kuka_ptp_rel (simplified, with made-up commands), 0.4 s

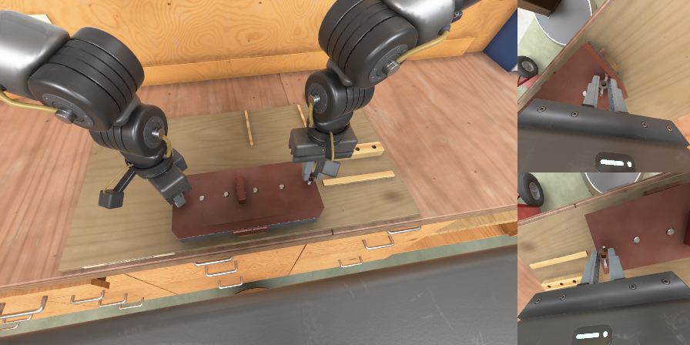R joints 118 23 -116 136 -62 10 -159, 375 -170 136, -4 0 -100, 4 100 0, 17. L joints 111 17 -109 134 -67 6 152, 373 125 121, 0 0 -100, 80 60 0, 17. Torso joints 802. Base. Head -9 57. Camera 120 -11 564, 54 -9 -84, -16 -99 0

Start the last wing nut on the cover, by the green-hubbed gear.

R: PTP_REL {A1 -1.30, A2 -0.28, A3 -0.43, A4 0.21, A5 0.01, A6 -1.64, A7 0.23}
R: GRIP(0.0)
L: GRIP(0.0)
